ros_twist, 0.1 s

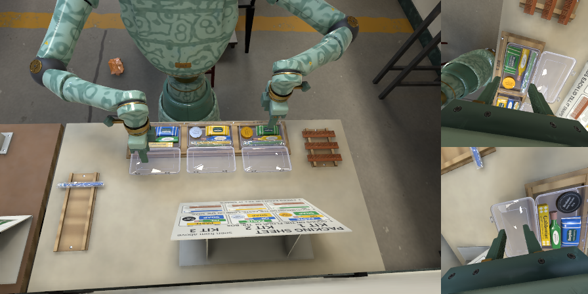R 491 -125 86, 21 0 -98, -98 0 -21, 36. L 390 288 133, 0 -1 -100, 100 0 0, 60. Base. Camera 871 47 883, -44 8 -89, 6 100 6

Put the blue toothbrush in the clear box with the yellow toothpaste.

right_twist: {linear: {x: 0.073, y: -0.229, z: 0.002}, angular: {x: -0.04, y: 0.23, z: 0.00}}
right_gripper: {position: 0.036}
left_twist: {linear: {x: 0.000, y: 0.000, z: 0.000}, angular: {x: 0.00, y: 0.00, z: 0.00}}
left_gripper: {position: 0.060}
cmd_vel: {linear: {x: 0.000, y: 0.000}, angular: {z: 0.00}}
